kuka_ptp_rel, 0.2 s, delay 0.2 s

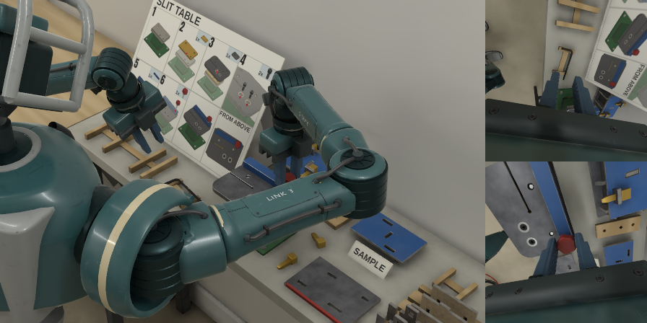R joints 93 37 -96 87 -88 86 160, 517 -184 132, 0 0 -100, 94 -34 0, 28. L joints 66 33 -63 116 61 -99 -37, 452 90 153, 31 -10 -94, 89 -31 33, 22. Torso joints 426. Base. Camera -498 -694 1070, 67 40 -62, 52 -86 0

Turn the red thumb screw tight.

R: GRIP(19.4)
